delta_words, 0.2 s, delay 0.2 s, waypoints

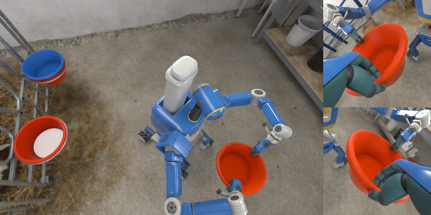R 465 1071 23, 0 100 0, 69 0 72, 14, tips 16 36 123, 22 65 125, 5 65 124. L 675 1071 247, 0 100 -1, 69 0 73, 14, tips 15 -36 124, 20 -65 125, 4 -66 125. Base. Camera 1640, 4 89 46, 100 -5 0

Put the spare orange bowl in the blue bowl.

R left 9 up 101 away 14 tipaway 0 close 14t503525489i499483494m500493497 L left 10 up 101 away 15 cw 1 close 14t503474488i500516494m500509497 B500500500
